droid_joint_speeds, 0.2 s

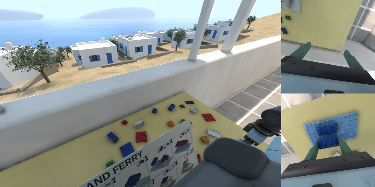R joints 69 122 -91 114 100 -39 -12, 162 -624 62, 1 0 -100, 3 100 0, 62. L joints 144 61 -84 99 107 -115 42, 463 368 399, 1 0 -100, 0 100 0, 110. Torso joints 378. Base. Head -31 37. Camera 199 -45 575, 69 -41 -60, -51 -86 0

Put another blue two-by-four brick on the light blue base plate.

[-0.02, -0.06, -0.03, -0.02, -0.05, 0.06, 0.06, 0.52, 0.00, 0.00, 0.00, 0.00, 0.00, 0.00, 0.00, 0.00, 0.000, 0.000, 0.000, 0.00, 0.00, 0.00]
